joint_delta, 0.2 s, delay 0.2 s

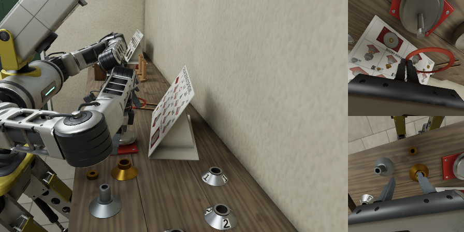R joints 100 33 -85 119 -70 96 -102, 313 -85 142, -15 -2 -99, -17 99 0, 59. L joints 111 45 -93 137 -98 102 -64, 368 181 170, 45 24 -86, -47 88 0, 7. Torso joints 322. Base. Camera 423 -793 561, 8 91 -41, 100 -6 6

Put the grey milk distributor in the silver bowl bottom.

R465659487569471539312500 L564332430491562448677493 B500500500
